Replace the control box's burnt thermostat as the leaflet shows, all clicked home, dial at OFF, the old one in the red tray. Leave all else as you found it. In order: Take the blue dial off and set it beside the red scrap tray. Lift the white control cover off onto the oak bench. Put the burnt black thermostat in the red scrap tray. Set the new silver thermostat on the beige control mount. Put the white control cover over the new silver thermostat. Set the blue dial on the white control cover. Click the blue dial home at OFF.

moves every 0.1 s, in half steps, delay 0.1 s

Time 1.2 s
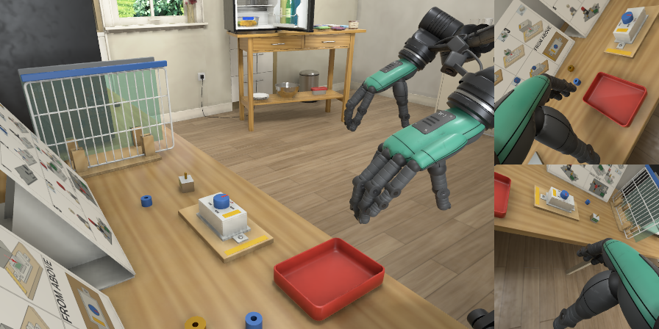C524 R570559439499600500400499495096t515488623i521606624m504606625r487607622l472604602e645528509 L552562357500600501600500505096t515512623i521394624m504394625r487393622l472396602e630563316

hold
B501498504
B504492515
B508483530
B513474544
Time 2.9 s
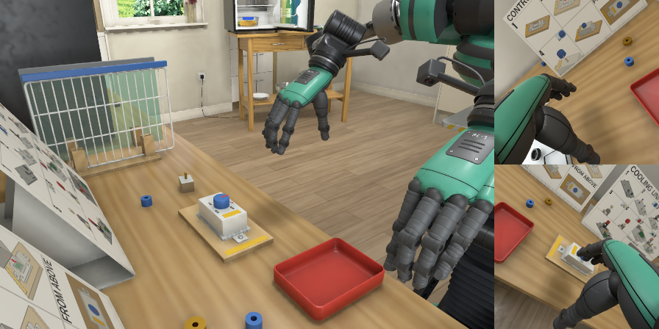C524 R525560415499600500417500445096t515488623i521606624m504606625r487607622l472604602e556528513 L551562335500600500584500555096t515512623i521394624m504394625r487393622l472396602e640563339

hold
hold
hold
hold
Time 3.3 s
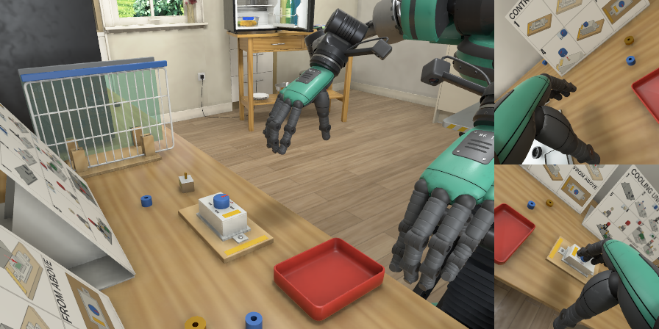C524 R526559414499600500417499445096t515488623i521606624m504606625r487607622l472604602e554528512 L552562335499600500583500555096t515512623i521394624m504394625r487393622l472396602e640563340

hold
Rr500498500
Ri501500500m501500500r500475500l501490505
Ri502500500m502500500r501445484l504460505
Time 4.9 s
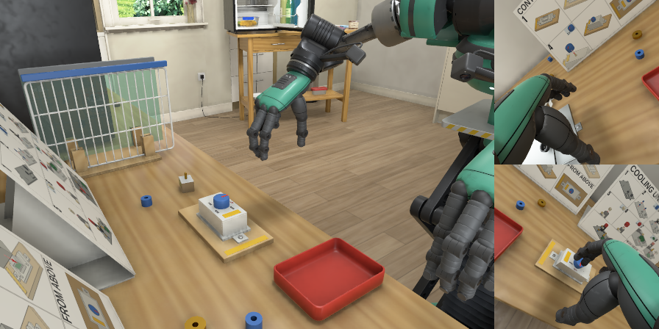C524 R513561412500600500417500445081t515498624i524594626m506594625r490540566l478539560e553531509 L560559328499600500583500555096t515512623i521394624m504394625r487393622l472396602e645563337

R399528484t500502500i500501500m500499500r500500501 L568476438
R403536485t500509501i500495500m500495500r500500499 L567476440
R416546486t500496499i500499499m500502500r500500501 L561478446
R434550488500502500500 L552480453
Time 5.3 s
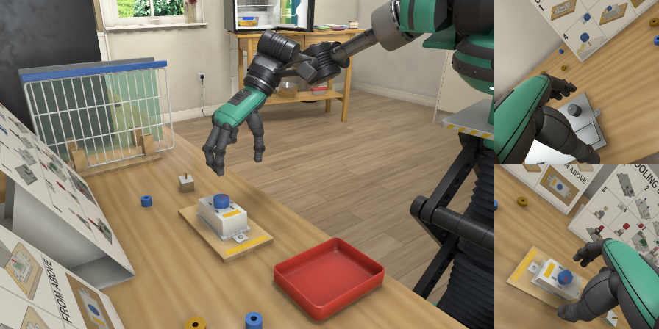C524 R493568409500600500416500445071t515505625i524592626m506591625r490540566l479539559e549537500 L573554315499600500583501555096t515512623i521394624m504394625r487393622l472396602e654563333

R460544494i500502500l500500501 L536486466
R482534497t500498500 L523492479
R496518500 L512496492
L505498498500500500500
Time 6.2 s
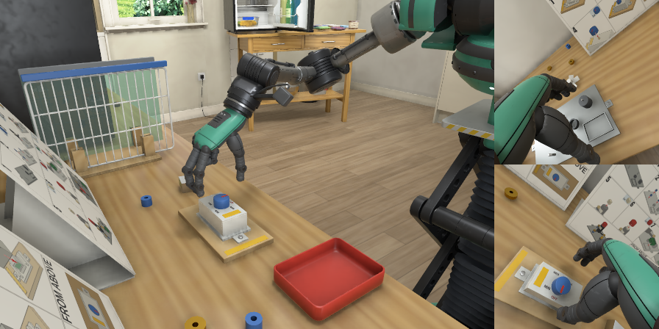C524 R485576408500600500416501446077t515501624i524593626m506593625r490540567l479539560e548541494 L580552309499600500584500555096t515512623i521394624m504394625r487393622l472396602e660562331

R503534499t500512500i500489500m500488500
R503542499t500512500i500489500m500488500
R503540499t500511500i500489500m500488500
R502526501t500510500i500489500m500488500
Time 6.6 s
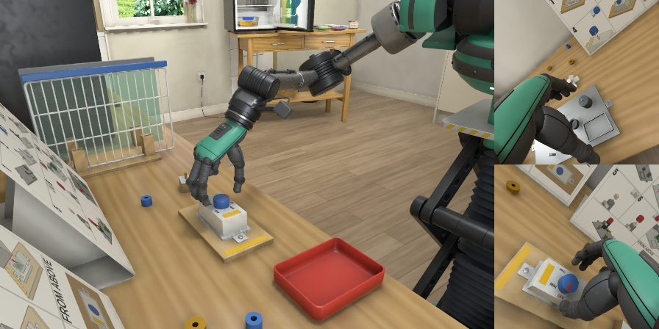C524 R486583407501600501416501446055t515512624i524582626m506581625r490540567l479539560e549543494 L580552309500600500584500555096t515512623i521394624m504394625r487393622l472396602e660562331

R500510500t500510500i500488500m500488500
Rt500509500i500487500m500488500
Rt500509500i500487500m500488500
R500498500498498499500t500510500i500494500m500495500
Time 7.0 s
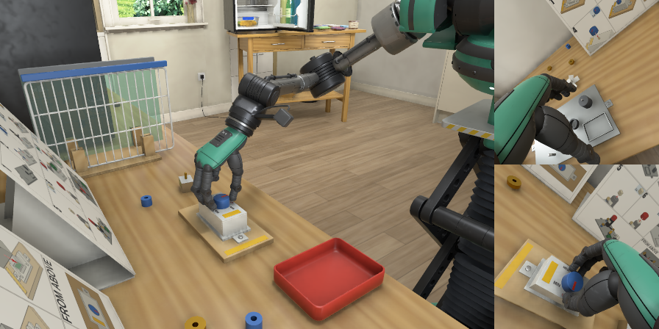C524 R486586407500600501416501446030t515523624i524568626m506567626r490540567l479539560e550544494 L580552309499600500584500555096t515512623i521394624m504394625r487393622l472396602e660562331

Rm500499499
R502500501500500500500t501513496i499493497m500493496r500500498l500500498
Rt502525491i498485495m500486494r500500497
R500494500t503532486i497480493m499481492l501500497
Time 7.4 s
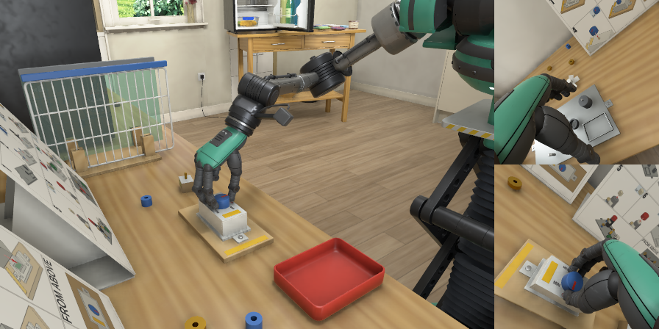C524 R486586407501600500416501445025t515526625i524566626m506566625r490540566l479539559e550544494 L580552309499600500584500555096t515512623i521394624m504394625r487393622l472396602e660562331

R500486500i497481493m499482492r500500497l501501497
R500476500t504533487i497480493m499481492r500500497
R500468500r500500497l501500497
R502474501t504533486r500500497l500500498
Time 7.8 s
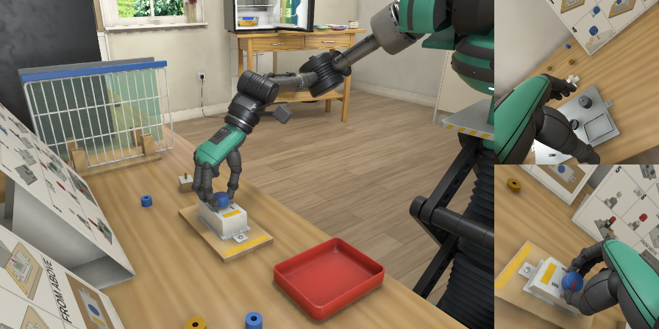C524 R485583407500600500416500445023t515527624i525564625m506564625r490540562l479540556e550543494 L580552309500600500584500555096t515512623i521394624m504394625r487393622l472396602e660562331

R502492501t504531488i496483494m499484493r500500497l500500498
Rt503525492i496487496m499488495l500500498
Rr500501497l500501498
hold
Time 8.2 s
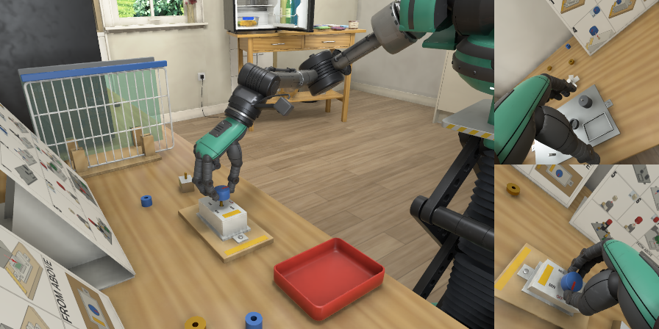C524 R486581407501600500416500445023t516526624i524564626m506563625r491540559l479540553e549542494 L580552309500600500584500555096t515512623i521394624m504394625r487393622l472396602e660562331

R503494497t501521493i498487496m500490496l500501499
R508486490t501519495i499488497m500491497r499501499l500501499
R519488473t501517495i499489497m500492497
R531502450t500516496i499490497r499501499l500501499
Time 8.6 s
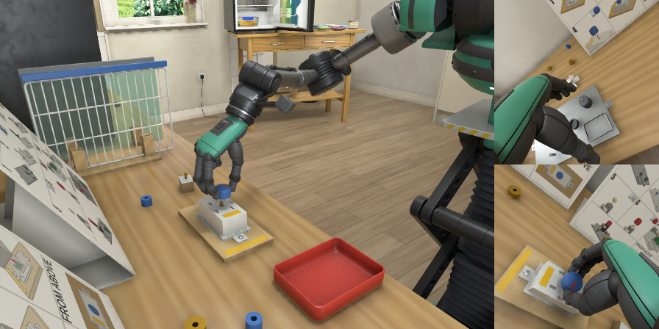C524 R487579406500600500416500446024t516526624i524564626m506563625r490541557l478541552e549542494 L580552309499600500584500555096t515512623i521394624m504394625r487393622l472396602e660562331

R545518431t500515496i498491497m500493497r500502499
R551526419
R554536418t501515496i498492498m500494498
R553546421i499493498
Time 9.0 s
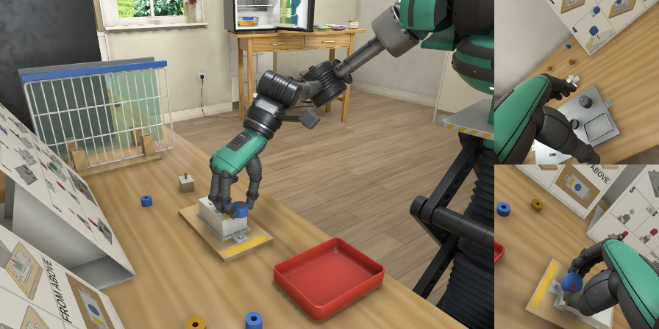C524 R496583391501600500416501445024t515525624i524564626m507563625r490543556l478542551e549548485 L580552309500600500584500555096t515512623i521394624m504394625r487393622l472396602e660562331

R543554435t501515497
R529558455t501514497
R517554477
R508540490e506506496
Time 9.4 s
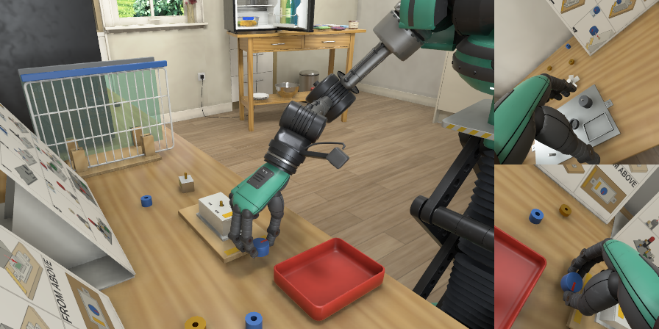C524 R504595379501600501416501445024t515525625i524564626m507564626r490543556l478542551e552554474 L580552309500600500584500555096t515512623i521394624m504394625r487393622l472396602e660562331

R503524499
hold
hold
hold
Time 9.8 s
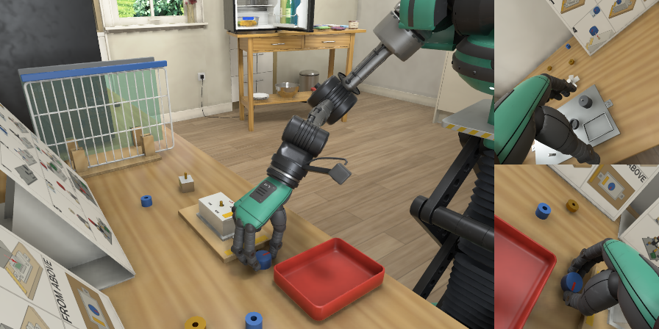C524 R504599379500600500416500445024t515525625i524564626m507564626r490543556l478542551e553555474 L580552309499600500584500555096t515512623i521394624m504394625r487393622l472396602e660562331

R500502500t501507499i499496499m500497499
Rt500501500i500499500m500499500
Rt500499500i500501500m500501500
Rt500499500i500502500m500502500
Rt500498500i500503500m500503500
R500500500t500498500i500504500m500504500
R500486500t500492500i500512500m500512500r500499504l500499503
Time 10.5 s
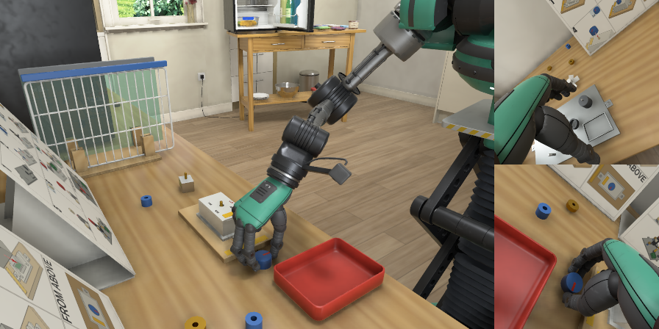C524 R504599379500600500416500445029t515522625i524565626m507565625r490543556l478542551e553555474 L580552309499600500584500555096t515512623i521394624m504394625r487393622l472396602e660562331

R496468505t500488499i500519499m500519499
R481454527t500485499i499519499m500519499r500498507l501498506
R465452555t500483500i499517500m500517500l500499504
R450456577t500483500i500515500m500515500r500500503l500500503
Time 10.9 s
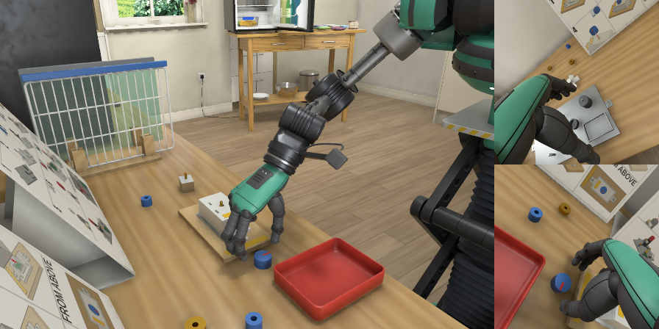C524 R502592382500600500416500445061t515509624i524585625m507585625r490541561l478540555e552554475 L580552309499600500584500555096t515512623i521394624m504394625r487393622l472396602e660562331

R444460588t500482499i500512501m500516500r500500502l500500502
R442464587t500489499i500511500r500500502
R447470580t500495499
R461476560r500500502l501500501
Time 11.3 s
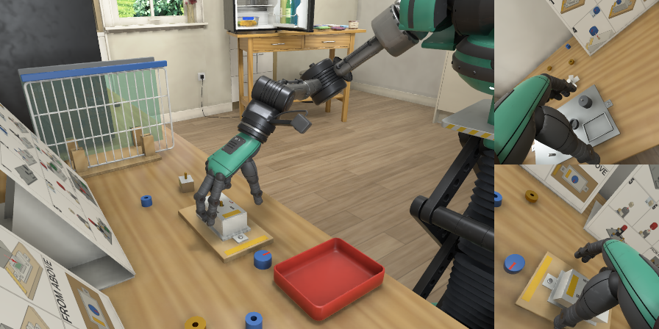C524 R491585400500600500416500445096t515490624i524602626m507602625r490541564l478540558e550547488 L580552309499600500584500555096t515512623i521394624m504394625r487393622l472396602e660562331

R475484540t500501500r500499501
R489492519
Rl500499501
R500500500
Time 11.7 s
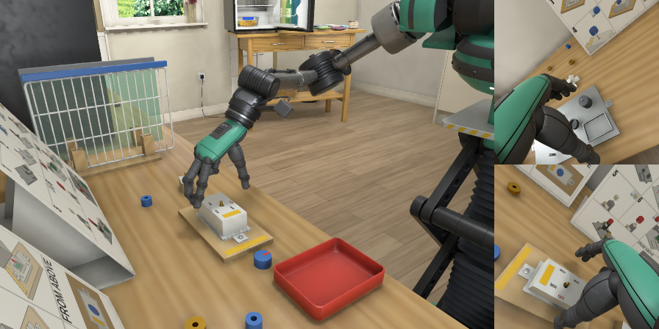C524 R486582407501600500416500445096t515491624i524603625m507603625r490540566l479540559e549543494 L580552309499600500584500555096t515512623i521394624m504394625r487393622l472396602e660562331

hold
R500502500t500506501i500497500m500496500
R500518500t500511501i500492500m500491500
R500538500t500514501i500488500m500487501
R502548501t500511500i500489500m500487501
R502544501t500510500i500488500m500488500
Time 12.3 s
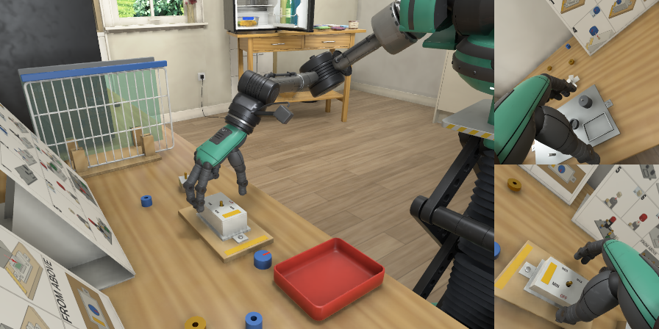C524 R486586407501600500416501445080t515501625i524595625m507595625r490540566l479539560e550544494 L580552309499600500584500555096t515512623i521394624m504394625r487393622l472396602e660562331

R500528500t500511500i500488500m500488500
R500510500t500512500i500489500m500488500
Rt500510500i500488500m500488500
Rt500500499i500492500m500499500
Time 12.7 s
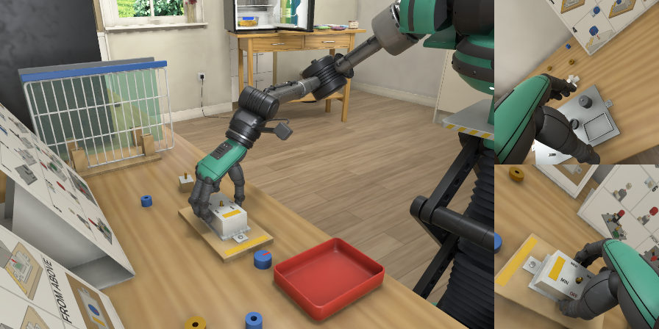C524 R486592407501600500416501445053t515513625i524581626m507580626r490540566l479539560e551545493 L580552309500600500584500555096t515512623i521394624m504394625r487393622l472396602e660562331

Rt501512498i499494499m499493498r500501499l500501499
Rt502528494i499488498m499486496r500500497l501500497
Rt503540489i498482496m499481493
R501490503t503538489r500500497l501501497
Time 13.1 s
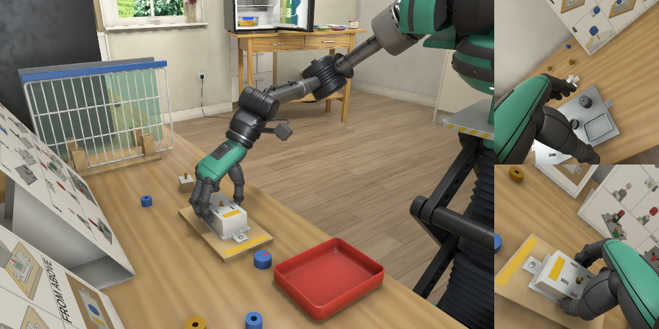C524 R486592407500600500416500445049t515515624i524578626m506578626r490540564l479539558e551545493 L580552309500600500584500555096t515512623i521394624m504394625r487393622l472396602e660562331

R500482500t503540488i498478495m499477493r500500497l501500497
R500474500t503539488i498477495r500500497
R500466500r500500497l500500498e492486505
Rr500500497l500500498
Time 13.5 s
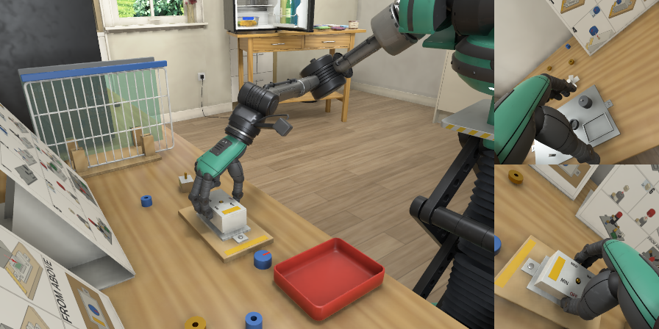C524 R486589407501600500416500445048t515515625i523578625m506578625r490540561l479539555e551545494 L580552309500600500584500555096t515512623i521394624m504394625r487393622l472396602e660562331

R500494500
Rt503540487m500479493r500501498l500501498
hold
R500496500t503537489i499481496m500480494
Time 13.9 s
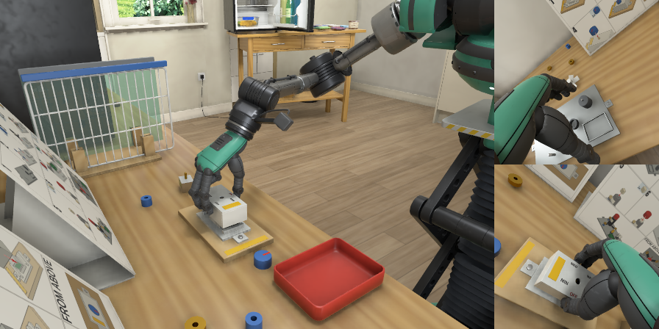C524 R486588407501600500416501445048t515515625i523578625m506578625r491540558l479540552e550543494 L580552309500600500584500555096t515512623i521394624m504394625r487393622l472396602e660562331

R500484500t502532492i499483497m499483495r499501499l500501499
R496470499t502528494i499485498m499484496
R481456489t502526495i499487498m499486497r499501499l500501499
R462452475t501524495i499488498m500487496r500501499
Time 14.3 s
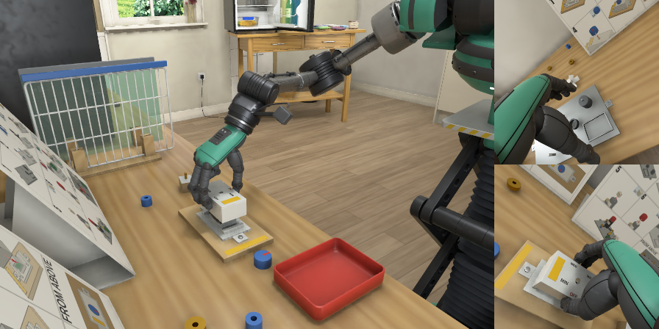C524 R485584407501600500416500445048t515515625i524578626m506578626r490541557l478541551e550543494 L580552309499600500584500555096t515512623i521394624m504394625r487393622l472396602e660562331

R441478459t501522496m500488497
R423514448t501521496i499489498r500502499
R418540446i499490498m499489497
R423552450t501520496
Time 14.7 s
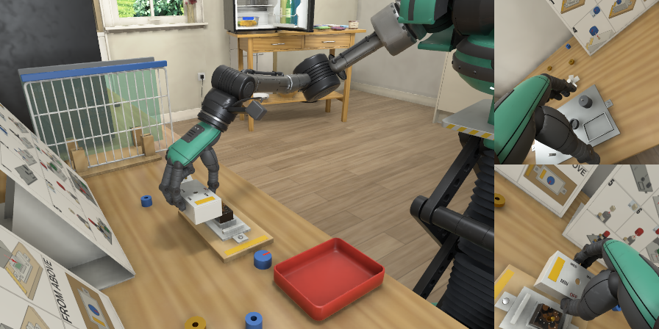C524 R472581398501600500416501445049t515514624i524577625m507578626r490543556l478542551e544543482 L580552309499600500584500555096t515512623i521394624m504394625r487393622l472396602e660562331

R440558461t501520497
R461560473i499491499
R481550489m500490498
R494536498t502520497
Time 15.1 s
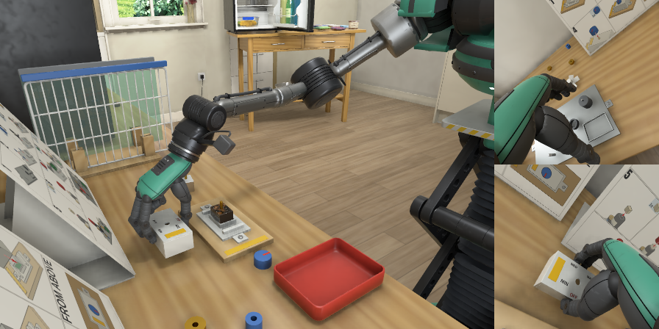C524 R461593391502600501416502445049t515513624i524577625m506577625r490543556l478542551e541543465 L580552309500600500584500555096t515512623i521394624m504394625r487393622l472396602e660562331

R499518502
hold
hold
R500502500t501515498i499493499m500492498
Rt500505500i500498500m500497500
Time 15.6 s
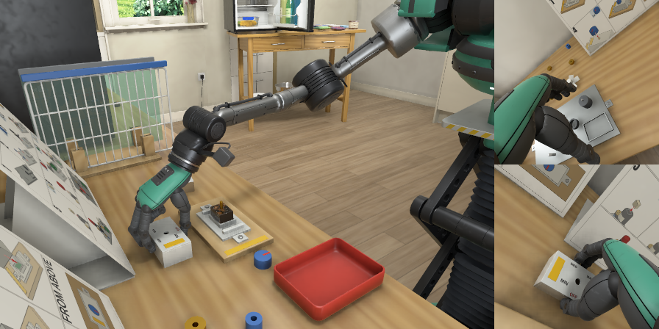C524 R461596391501600500416501445049t515513624i524577625m507577626r490543556l478542551e542544464 L580552309499600500584500555096t515512623i521394624m504394625r487393622l472396602e660562331

Rt500499500i500501500m500501500
Rt500499500i500501500
Rt500498500i500502500m500502500
R500500500t500498500i500503500m500503500
R500486500t500495500i500506500m500507500r500499501l500499501
R503466503t500491500i500511500m500511500r500499502
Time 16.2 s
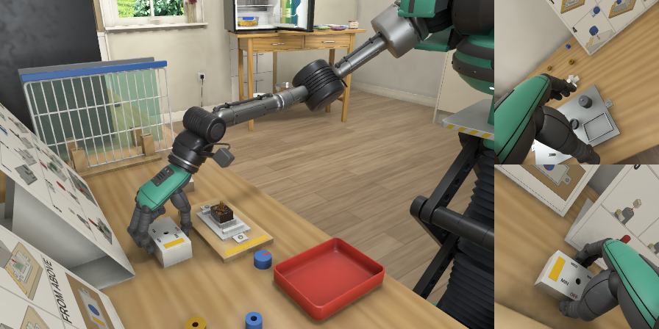C524 R461596391501600500416501445056t515510624i524581625m507581626r490543556l478542551e542544464 L580552309500600500584500555096t515512623i521394624m504394625r487393622l472396602e660562331

R516446521m500510500r500498506l501498505
R532438540r500499504l501499504
R554452563i500502500r500498507
R570470575r500499505l500499505e525494612
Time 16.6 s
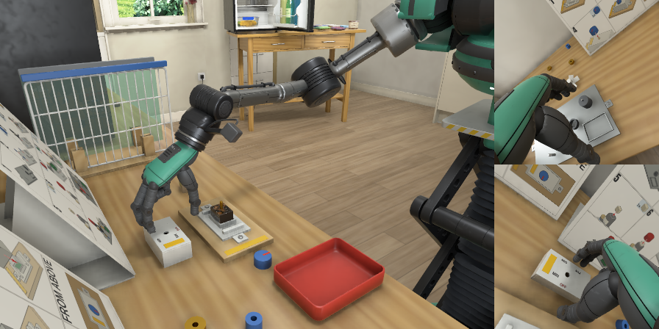C524 R465586396500600500416500445074t515502625i524591625m507591626r490541561l479540555e542543471 L580552309500600500584500555096t515512623i521394624m504394625r487393622l472396602e660562331

R583484565
R587486543t500501500r500500502
R570490518
R548492503
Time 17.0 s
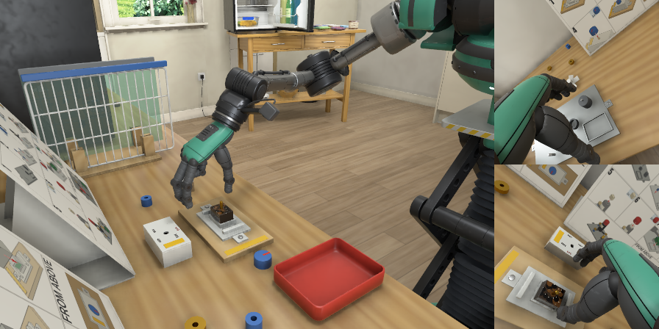C524 R481582408500600500416500446075t515502624i524591626m507591626r490540566l478539559e548542491 L580552309499600500584500555096t515512623i521394624m504394625r487393622l472396602e660562331

R523496496
hold
hold
R502500501
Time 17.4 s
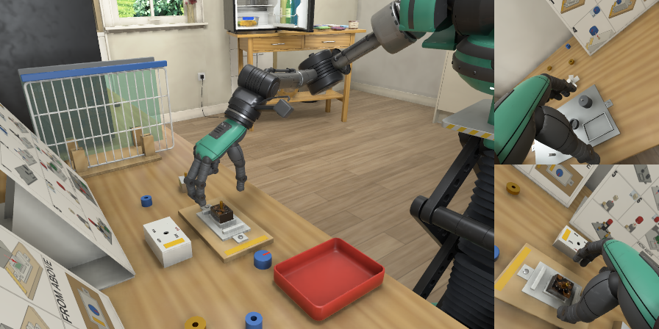C524 R486582407500600500416500446074t515502624i524591626m507591626r490540566l478539559e549542494 L580552309500600500584500555096t515512623i521394624m504394625r487393622l472396602e660562331

hold
R502502501t500503500i500498500m500498500
R500518500t500508500i500492500m500492500
R502538501t500512500i500489500m500488500
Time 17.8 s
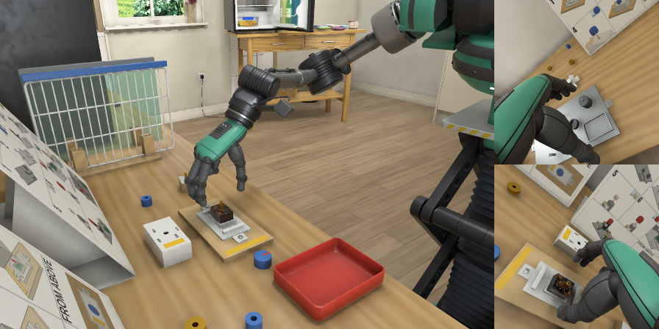C524 R486582407500600500416500445072t515504624i524590626m507591626r490540566l478539559e549542494 L580552309499600500584500555096t515512623i521394624m504394625r487393622l472396602e660562331

R502548501t500511500i500489500m500488500
R502544501t500511500i500489500m500488500
R502528501t500510500i500488500m500487500
R502510501t500509500i500488500m500487500
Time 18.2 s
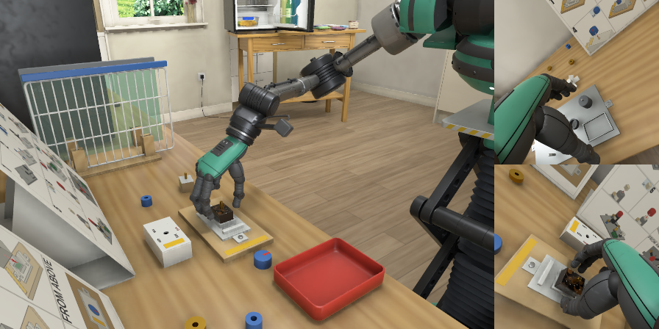C524 R486591407501600500416501445044t515517625i524576626m507576626r490540566l478539560e551544494 L580552309500600500584500555096t515512623i521394624m504394625r487393622l472396602e660562331

Rt500509500i500487500m500487500
Rt500510500m500496499
Rt500511500i500500499m500500499
Rt500502499i499496499m499495498
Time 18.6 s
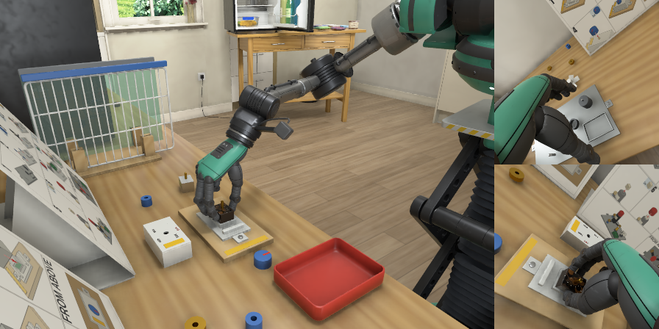C524 R486591407500600500416500445027t515525625i524567627m507567627r490540566l478539560e551545494 L580552309500600500583500555096t515512623i521394624m504394625r487393622l472396602e660562331

Rt500507497i499492497m499491497r500500498l501501498
Rt501512495i498487496m499486495r500500497
R500494500t501515496i498488497l501501497
R502484501t501515496i498490498m500489497r500500497l501500497
